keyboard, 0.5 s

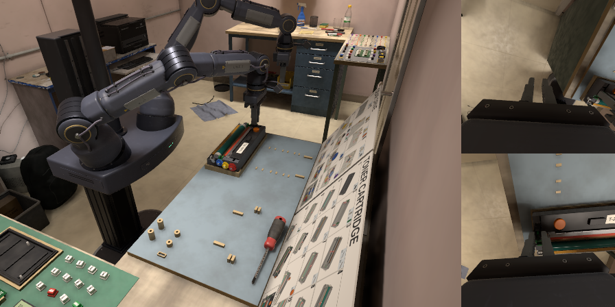R 83 545 1053, 0 100 0, -42 0 -91, 13. L 213 461 1269, 0 100 0, -25 0 -97, 16. Base. Camera 636, -1 55 83, 100 2 0

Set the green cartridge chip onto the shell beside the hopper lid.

R> a9 r38 s13 z39
